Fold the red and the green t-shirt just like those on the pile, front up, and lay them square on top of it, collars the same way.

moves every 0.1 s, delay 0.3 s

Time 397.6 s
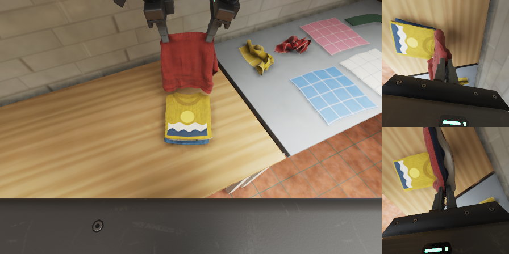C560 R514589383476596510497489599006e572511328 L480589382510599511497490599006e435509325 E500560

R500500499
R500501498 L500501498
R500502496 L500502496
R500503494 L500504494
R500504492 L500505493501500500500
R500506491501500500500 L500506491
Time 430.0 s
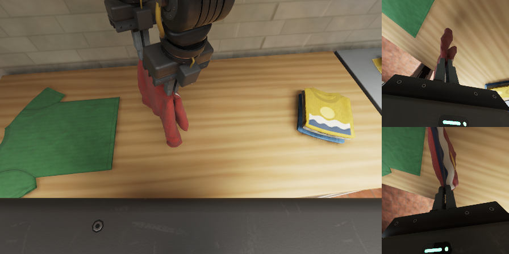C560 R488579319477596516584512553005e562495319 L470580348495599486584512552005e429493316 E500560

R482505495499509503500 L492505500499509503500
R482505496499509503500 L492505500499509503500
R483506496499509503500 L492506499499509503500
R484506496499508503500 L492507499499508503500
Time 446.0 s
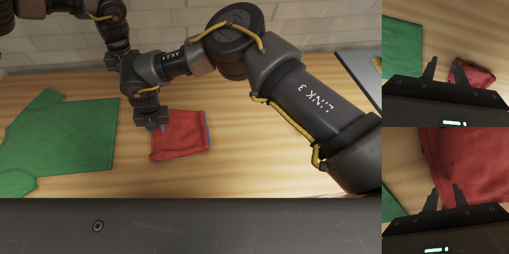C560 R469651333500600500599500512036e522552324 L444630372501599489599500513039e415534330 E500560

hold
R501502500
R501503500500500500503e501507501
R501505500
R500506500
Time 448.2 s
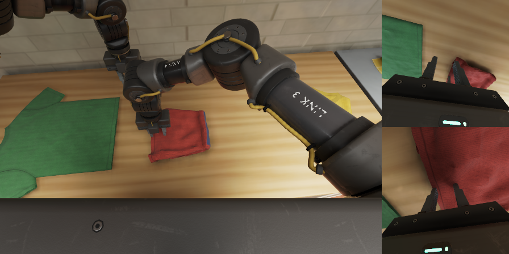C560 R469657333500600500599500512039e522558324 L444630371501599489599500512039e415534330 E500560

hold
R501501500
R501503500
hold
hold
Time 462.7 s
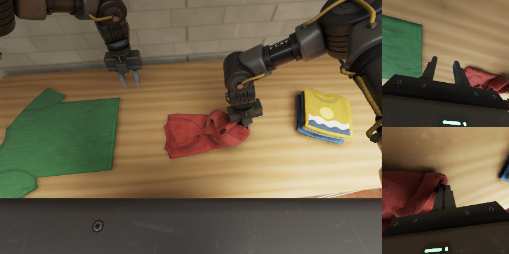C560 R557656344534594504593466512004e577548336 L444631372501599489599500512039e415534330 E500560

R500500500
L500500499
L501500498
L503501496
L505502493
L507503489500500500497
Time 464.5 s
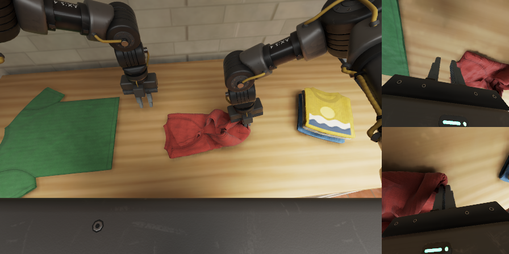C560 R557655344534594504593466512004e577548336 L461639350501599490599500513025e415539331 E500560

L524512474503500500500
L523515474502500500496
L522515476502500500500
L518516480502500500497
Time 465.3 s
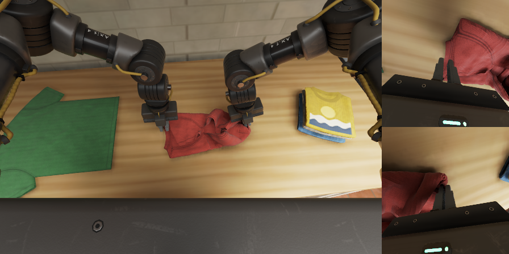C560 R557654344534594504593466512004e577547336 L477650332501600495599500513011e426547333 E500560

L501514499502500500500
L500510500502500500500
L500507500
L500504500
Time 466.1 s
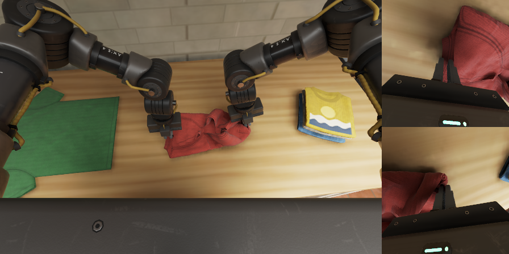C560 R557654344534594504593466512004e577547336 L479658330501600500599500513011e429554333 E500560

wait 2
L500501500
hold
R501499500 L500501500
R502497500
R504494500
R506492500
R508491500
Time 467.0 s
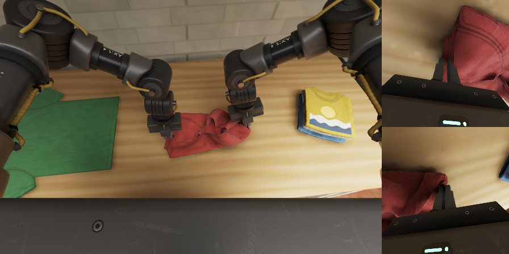C560 R558653344534594504593466512004e577546336 L479658331501600500599500513011e429554333 E500560

R509491500
R511493500
R511495500e507493499
R512498500500500499500
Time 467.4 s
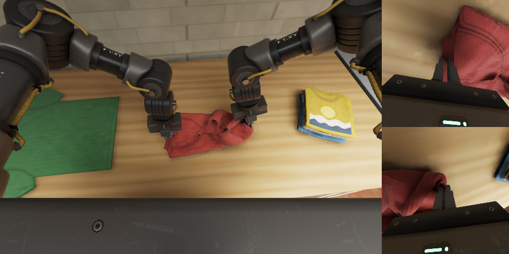C560 R560650344534594505593466512004e581543335 L479658331500600500599500513011e429554333 E500560

R512499500
R512503499500500499500
R512502500500500498500 L500501500
R512504500
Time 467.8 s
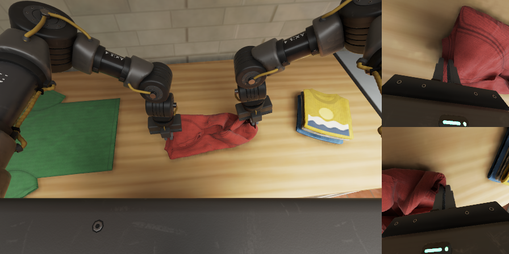C560 R565652344534594504593465512004e584544335 L479661331500600500599500513011e429556333 E500560

R512505500
R512506500500500499500
R510506499
R507505500501500499500
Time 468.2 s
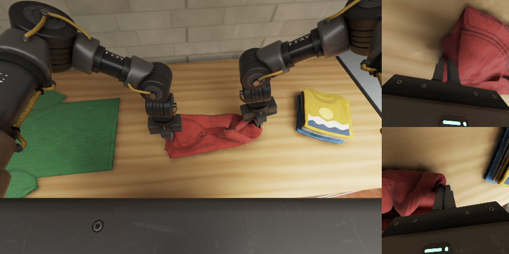C560 R570653344536593504593464512004e587545334 L479661331500600500599500513011e429556333 E500560

R504503500
R502501500500500499500
hold
hold
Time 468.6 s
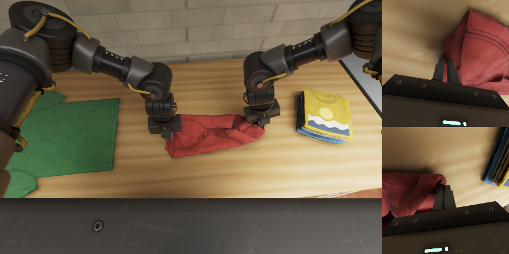C560 R573655344536593505592463511004e588547334 L479661331500600500599500513011e429556333 E500560

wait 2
R500501500
R500502500
R500504500500500500500
R501505500500500501500
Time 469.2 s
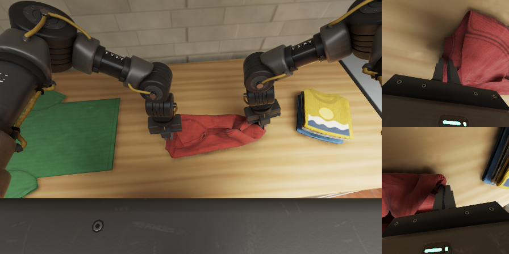C560 R573655344537593505592463512004e588547334 L479661331500600500599500513011e429556333 E500560

R501507500
R501507500500500502500
R500506500500500502500
R500503501500500502510e508505498
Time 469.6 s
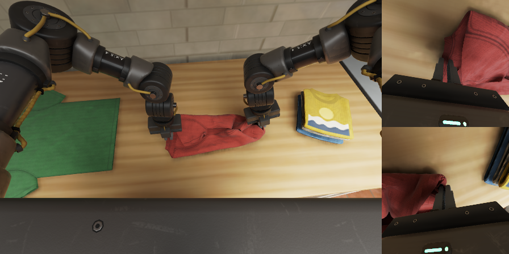C560 R573657344536593505593464512004e589548334 L479661331500600500599500513011e429556333 E500560

R500502501500500502504e510506497
R501501500500500503508e510504497
R502500500500500503500e513502496
R502500500499500504509e513502496
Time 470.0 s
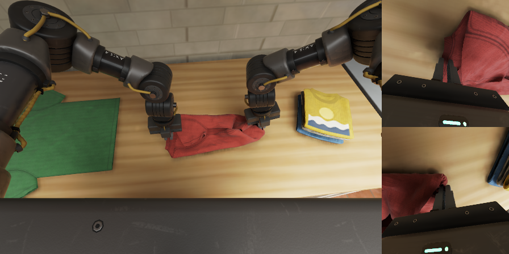C560 R573658344533594504594467512011e592550333 L479660331500600500599500513011e429556333 E500560

R503499501499500504500e515500495
R503500501500500504505
R504500500500500503500
R504501500500500503500
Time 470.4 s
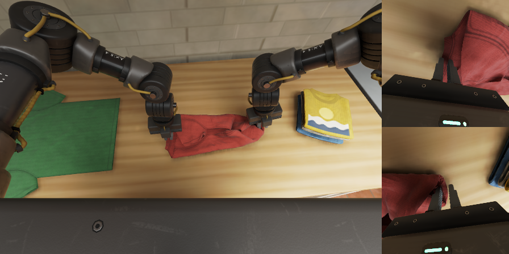C560 R574658344528596503595471512018e597550332 L479660331500600500599500513011e429556333 E500560

R505501500499500503500
R506500501500500503500e516504493
R509500501500500502500e518507492
R512501501500500502503e517505492
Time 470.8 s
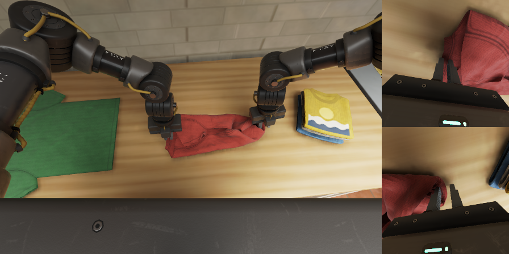C560 R576658344524597503596476512023e602550330 L479661331500600500599500513011e429556333 E500560

R513501501e517502492
R513500502500500502500
R514500502499500502500
R514500502499500502500
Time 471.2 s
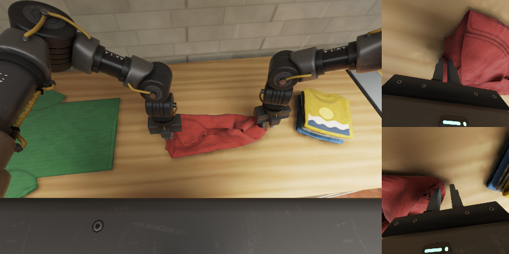C560 R580658345521598503597479512026e609552327 L479661331500600500599500513011e429556333 E500560

R514500502500500502500
R513500501500500502503
R512497501500500503500e519501488
R512493502500500504503e522503485
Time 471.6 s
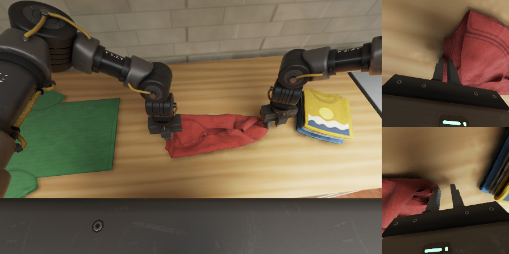C560 R585659345518598502597481512026e615552324 L479661331500600500599500513011e429556333 E500560

R513488502500500504500
R512484501499500504503
R509481501499500504500
R507479501499500504500
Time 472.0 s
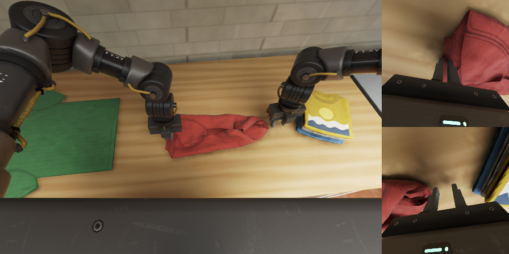C560 R590657346514599502598486512032e623553319 L479661331500600500599500513011e429557333 E500560

R504480500500500503500
R501481499500500503500
R498481497500500503500
R498480496499500502503
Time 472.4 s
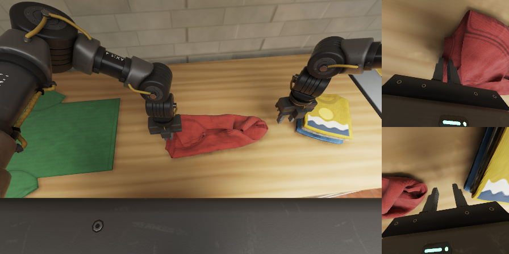C560 R593649346508600501599491512035e629548314 L479661331500600500599500513011e429557333 E500560

R498480494499500502500
R497480494500500503504
R495479492500500503500
R495479491499500502500
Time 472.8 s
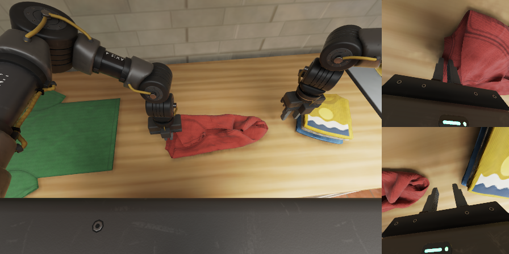C560 R593641345505600501599495513037e632543312 L479661331500600500599500513011e429557333 E500560

R493480491499500502500
R493484492
R494488495500500501500
R496493497500500501500
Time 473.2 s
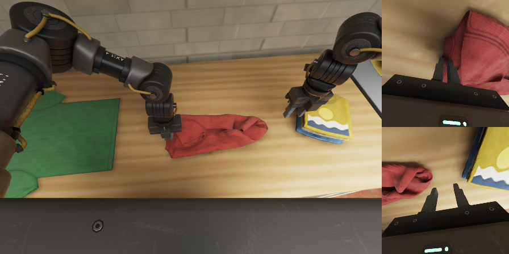C560 R591633341501600500599498513039e634539308 L479661331500600500599500513011e429557333 E500560

R498496498
hold
R500500500
hold
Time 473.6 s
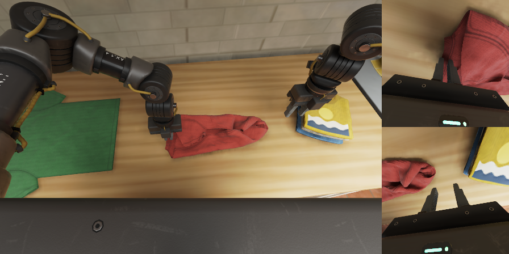C560 R589629339500600501599500513039e635538307 L479661331500600500599500513011e429557333 E500560

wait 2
R499500500500501500500
R497500500500502500503
R494501501500504500500
R491501501500506500500
R488502500500509500500
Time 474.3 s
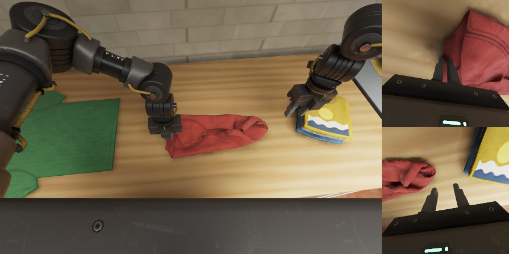C560 R589629339500600501599500511039e635538308 L479661331500600500599500513011e429557333 E500560

R486503500500511500500e490498509
R483505500499513500500
R481505500500515500500
R481506500500515500500
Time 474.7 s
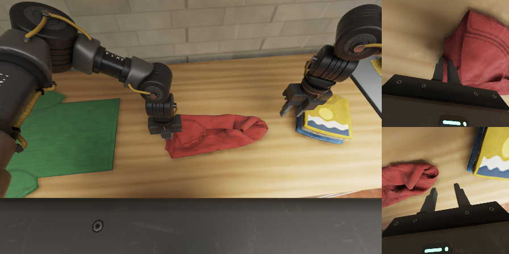C560 R584630339500600501600500500042e632538310 L479661331500600500599500513011e429556333 E500560

R482507500500515500503
R482507500500515501500
R482507500500516501500
R483508500500515500500
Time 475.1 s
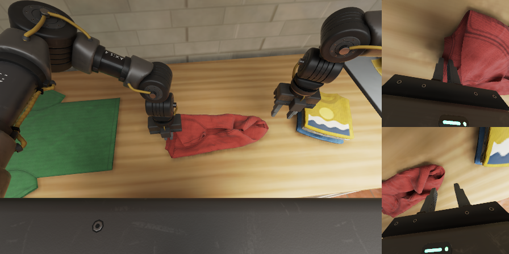C560 R577632339500600500598500480042e627539315 L479661331500600500599500513011e429556333 E500560

R484509500500515500500
R484509501500515500500
R484510500500515500500
R485510500500514500500
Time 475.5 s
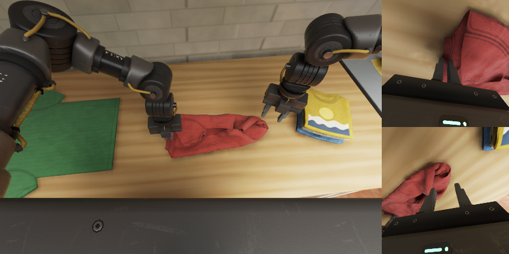C560 R570635339500600500591500459045e622542319 L479661331500600500599500513011e429556333 E500560

R486511500500513500500
R486512500500512500500
R486513500500512500500
R488513500500511500500
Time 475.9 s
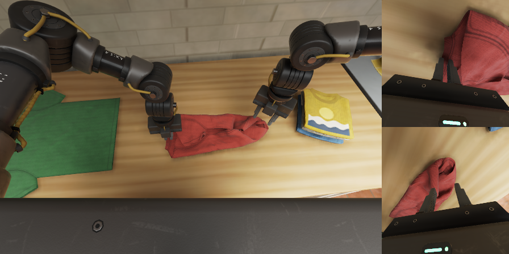C560 R564639339500600500581500442045e617545323 L479661331500600500599500513011e429556333 E500560

R490512500500510500500
R492511500500508500500
R493508500500506500500
R495505500500504500500
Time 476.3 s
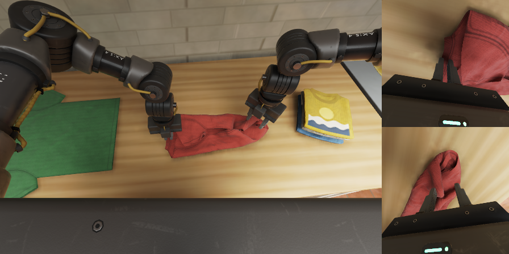C560 R559644339500600500571500430045e612550325 L479661331500600500599500513011e429556333 E500560

R497503500
hold
hold
hold
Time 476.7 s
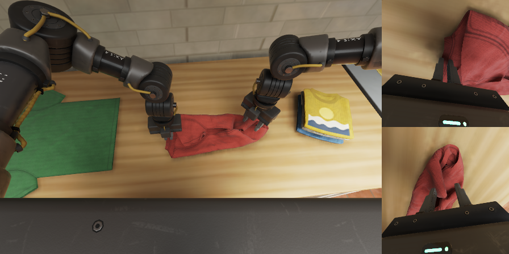C560 R557647339500600500566500425045e610552326 L479661331500600500599500513011e429556333 E500560

R499502501
R499504501e498500501
R498507500e498502501
R498508500e498503501
R498510499
R498511500
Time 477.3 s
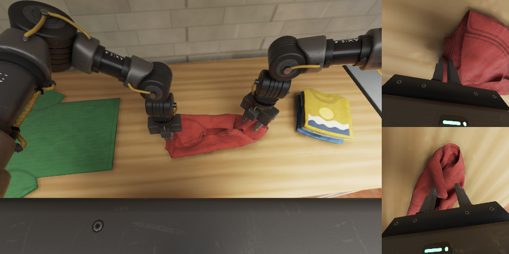C560 R557648339500600500566500425045e609552327 L479661331500600500599500513011e429556333 E500560

R497511500
R498510500
R498507500
R499505500
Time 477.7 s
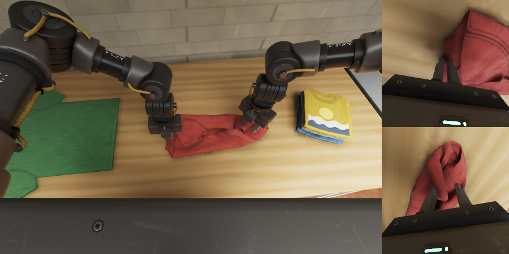C560 R556652339500600500566500425045e608555327 L479661331500600500599500513011e429556333 E500560

R499503500
hold
hold
R500500501500501500495
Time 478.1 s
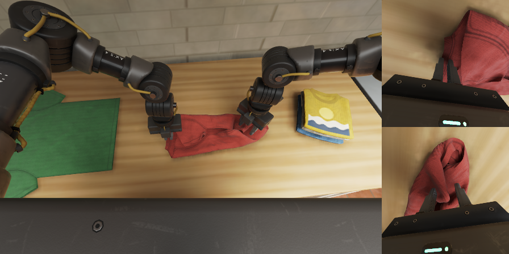C560 R555655339500600500567500425045e607557327 L479661331500600500599500513011e429556333 E500560

hold
R500500500
R500500500500500500496
hold
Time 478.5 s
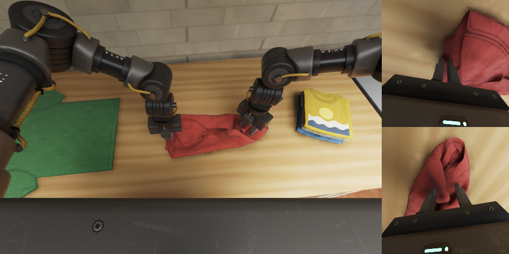C560 R555655339500600500566500425040e607557327 L479661331500600500599500513011e429556333 E500560

R500500500500500500495
hold
R500500500500500500495
hold
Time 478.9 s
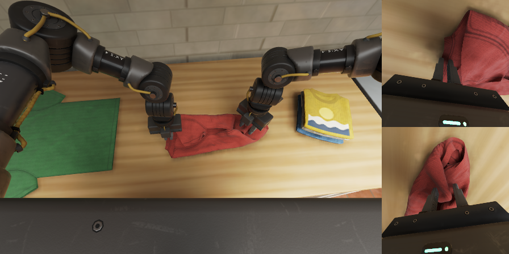C560 R555655339500600500566500425031e607557327 L479661331500600500599500513011e429556333 E500560

hold
R500500500500500500495
hold
R500500500500500500495
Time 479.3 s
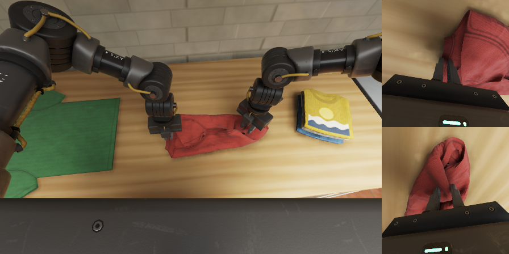C560 R555655339500600500566500425026e607557327 L479661331500600500599500513011e429556333 E500560

hold
hold
hold
R500500500500500500495
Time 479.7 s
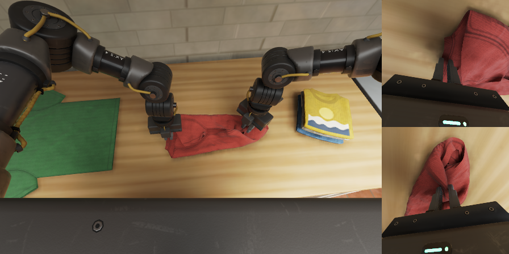C560 R555655339500600500566500425016e607557327 L479661331500600500599500513011e429556333 E500560

hold
R500500500500500500497
hold
hold
hold
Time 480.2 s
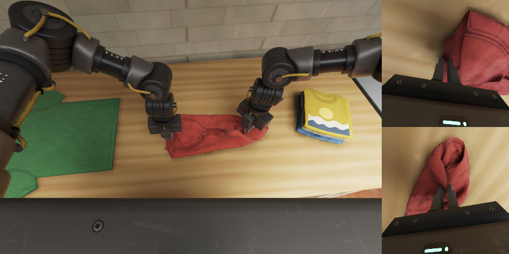C560 R555655339500600500566500425007e607557327 L479661331500600500599500513011e429556333 E500560

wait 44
R500500500500500500497
hold
hold
hold
hold
hold
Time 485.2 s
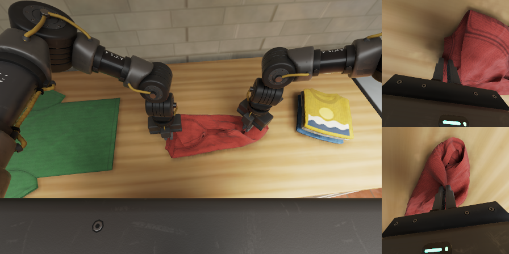C560 R555655339500600500566500425004e607557327 L479661331500600500599500513011e429556333 E500560

R499500500500500500504
hold
hold
hold
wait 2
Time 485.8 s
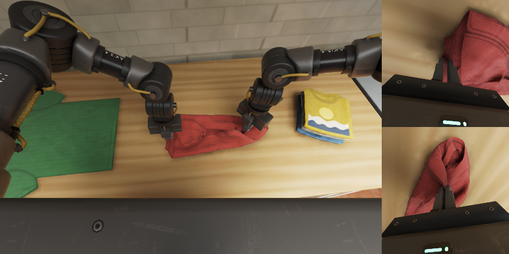C560 R555655339500600500566500425004e607557327 L479661331500600500599500513011e429556333 E500560

R501499501
R501497501
R501495502
R501493502500501500500
R502491504500502500500
R503489505500503500500
R503487507500503500500
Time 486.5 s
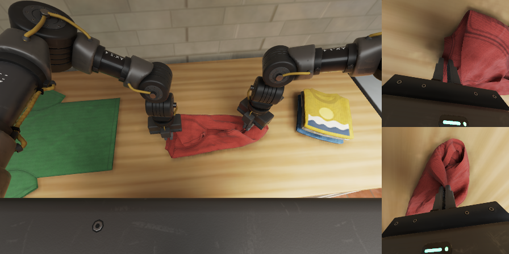C560 R556653340500600500566500425004e608556327 L479661331500600500599500513011e429556333 E500560

R503487508500503500500
R504488509500503500500
R504489510500504500500
R504490512500505500500
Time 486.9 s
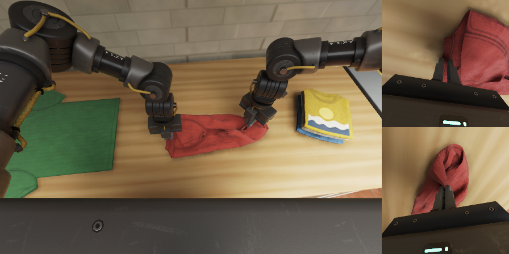C560 R557648342500600500563500422004e609553327 L479661331500600500599500513011e429556333 E500560

R504491514500505500500
R504492515500506500500
R504493516500506500500
R503494517500506500500
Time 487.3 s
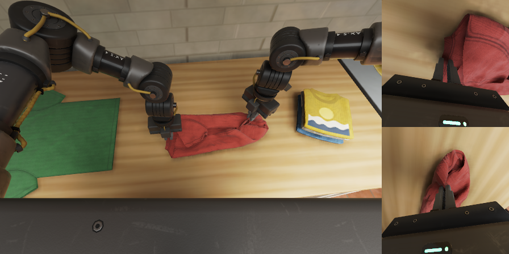C560 R558644347500600500558500419004e609550327 L479661331500600500599500513011e429556333 E500560

R503494518501506500500
R503495518501506500500
R502497518500506500500e494495504
R501499517500506500500
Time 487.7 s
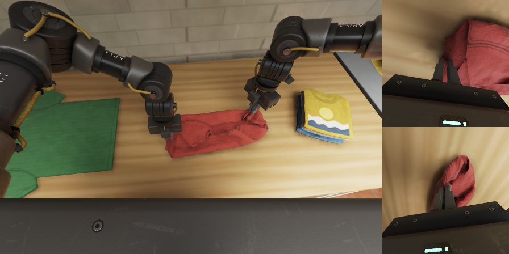C560 R560642353500600500551500414004e609549327 L479661331500600500599500513011e429556333 E500560

R501501517500507499500
R501503516501507499500
R500504515500507500500
R500505514500506500500
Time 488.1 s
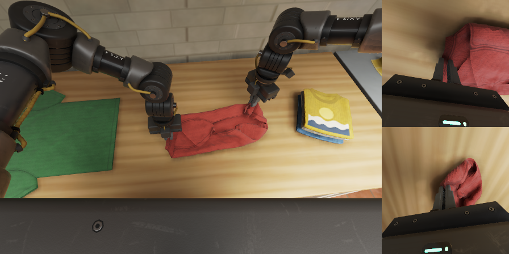C560 R560641360500600500543500410004e606547328 L479661331500600500599500513011e429556333 E500560

R500506513500506500500
R500506510501505500500
R500504508501504500500
R500503506
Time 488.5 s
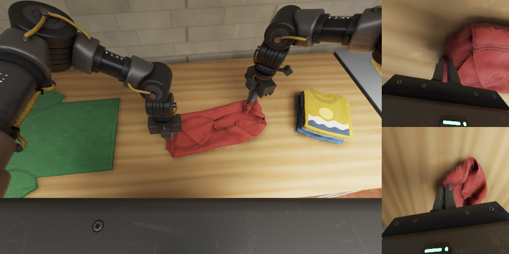C560 R560643366500600500535500406004e602549330 L479661331500600500599500513011e429556333 E500560

R500502504500501500500
hold
hold
hold
